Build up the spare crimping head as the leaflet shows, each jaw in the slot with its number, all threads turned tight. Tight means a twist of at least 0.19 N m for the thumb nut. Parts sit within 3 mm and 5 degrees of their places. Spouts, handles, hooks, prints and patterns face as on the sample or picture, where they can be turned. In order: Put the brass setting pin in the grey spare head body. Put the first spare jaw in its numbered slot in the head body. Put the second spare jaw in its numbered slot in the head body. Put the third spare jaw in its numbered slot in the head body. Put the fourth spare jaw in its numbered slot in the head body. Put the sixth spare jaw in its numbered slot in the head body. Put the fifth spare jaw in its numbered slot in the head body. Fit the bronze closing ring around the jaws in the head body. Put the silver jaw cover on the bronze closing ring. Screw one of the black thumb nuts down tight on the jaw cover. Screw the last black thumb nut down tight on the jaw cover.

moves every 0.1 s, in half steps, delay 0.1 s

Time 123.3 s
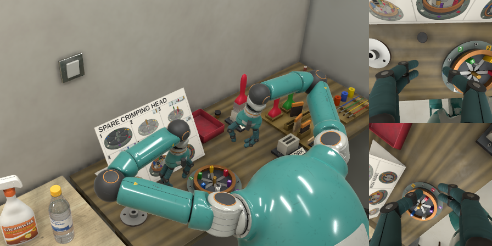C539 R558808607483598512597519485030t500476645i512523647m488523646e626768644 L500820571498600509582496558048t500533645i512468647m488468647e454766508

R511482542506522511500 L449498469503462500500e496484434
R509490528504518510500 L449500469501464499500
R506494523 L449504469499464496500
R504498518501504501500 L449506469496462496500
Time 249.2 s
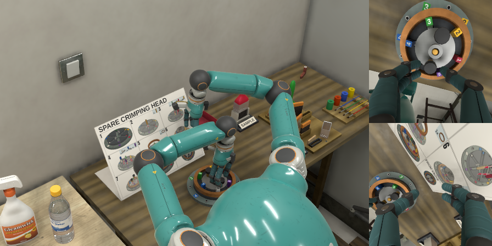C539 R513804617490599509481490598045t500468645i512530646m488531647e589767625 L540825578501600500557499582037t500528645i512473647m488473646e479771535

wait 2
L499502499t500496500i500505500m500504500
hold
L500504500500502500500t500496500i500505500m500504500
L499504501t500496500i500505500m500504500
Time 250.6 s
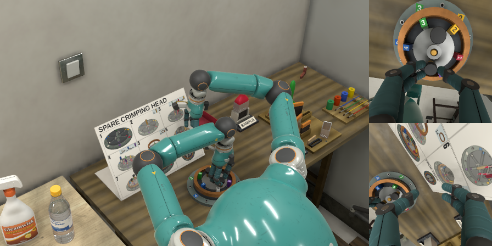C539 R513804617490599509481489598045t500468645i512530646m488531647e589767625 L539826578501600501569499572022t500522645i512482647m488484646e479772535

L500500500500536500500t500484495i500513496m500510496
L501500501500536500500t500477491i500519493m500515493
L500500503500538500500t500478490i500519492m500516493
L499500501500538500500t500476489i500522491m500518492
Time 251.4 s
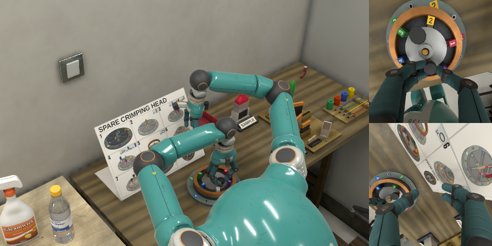C539 R513804617490599509481489598045t500468645i512530646m488531647e589767625 L540826578500600500593499538016t500518644i512484646m488487645e479772535

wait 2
Lt500482492i500517493m500513494
Lt500496499i500504499m500503499
Lt500501500i500499500m500499500
Lt500502500i500498500m500498500
L500498500t500503500i500497500m500497500
L499494501t500505500i500494500m500493500
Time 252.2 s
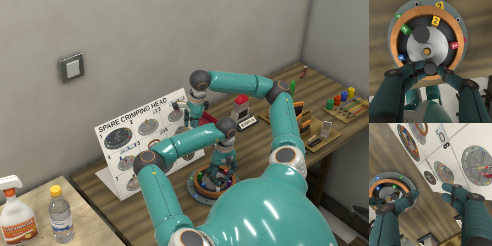C539 R513804617490599509481489598045t500468645i512530646m488531647e589767625 L540826578500600500591499541020t500521645i512482647m488485646e479772535

L499486501t500512500i500487499m500484500
L499476499t500508501i500489500
L490460496i500493500m500491500
L476448490504498501500t500501500
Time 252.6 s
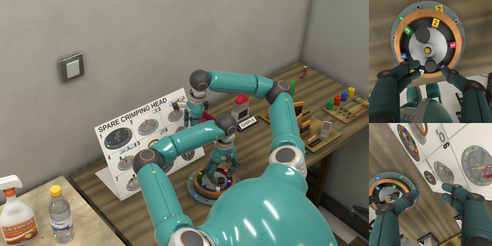C539 R513804617490599509481489598045t500468645i512530646m488531647e589767625 L539822578501600500591499541043t500531645i512470646m488471646e479771535

L453450476511496500500t500501500m500499501
L431456465516496499500
L416464459517494500500
L414472459516494501500
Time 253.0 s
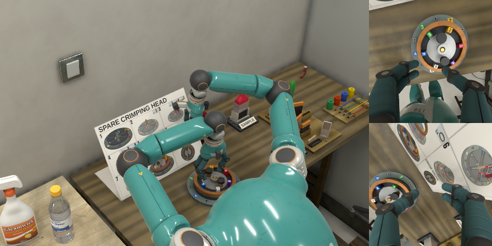C539 R513804617490599509481489598045t500468645i512530646m488531647e589767625 L527811572500599510590495543045t500532646i512469646m488469647e467765529

L414482459513494501500
L418490461510494501500
L429498466508494500500
L442502473507496501500
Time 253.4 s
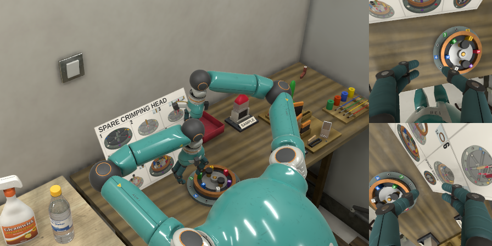C539 R513804617490599509481489598045t500468645i512530646m488531647e589767625 L509808563499598520588491547045t500532646i512469646m488469647e450764514

L462506482
L477506489500498500500
L487506496
hold
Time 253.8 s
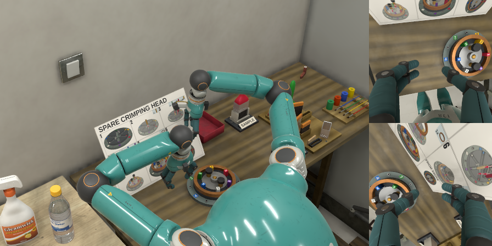C539 R513804617490599509481489598045t500468645i512530646m488531647e589767625 L501809559498597523587490549045t500532646i512469646m488469647e442766506

hold
hold
hold
hold
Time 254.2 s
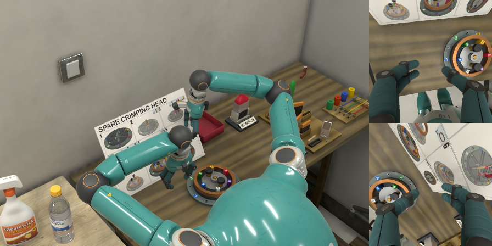C539 R513804617490599509481489598045t500468645i512530646m488531647e589767625 L501809559498597522587490549045t500532646i512469646m488469647e442766505

hold
hold
hold
hold
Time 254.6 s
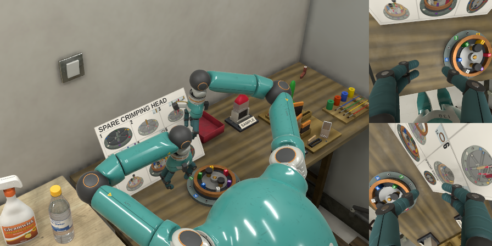C539 R513804617490599509481489598045t500468645i512530646m488531647e589767625 L501809559498597522587491549045t500532646i512469646m488469647e442766505

done
